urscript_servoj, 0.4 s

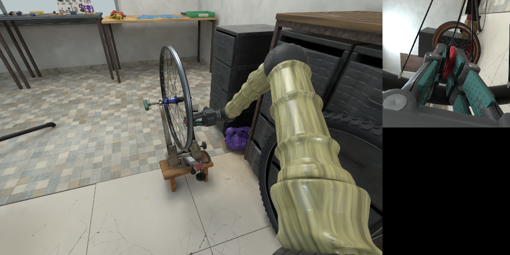R joints 119 42 -3 78 -118 90 135, 789 -459 513, 28 96 -1, -12 2 -99, 12. Torso joints 175. Base. Head -33 36. Camera 124 -48 1039, 68 -44 -59, -54 -84 0
servoj([2.0769, 0.7304, -0.0519, 1.3568, -2.0631, 1.5708, 2.3504])
rq_move(227)
set_torso([0.175])
set_base([0.000, 0.000, 0.0000])
set_head([-0.5740, 0.6261])

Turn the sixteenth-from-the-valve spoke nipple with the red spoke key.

servoj([2.1683, 0.6974, -0.1103, 1.3774, -2.0416, 1.5841, 2.6077])
rq_move(241)
set_torso([0.176])
set_base([0.000, 0.000, 0.0002])
set_head([-0.5721, 0.6270])
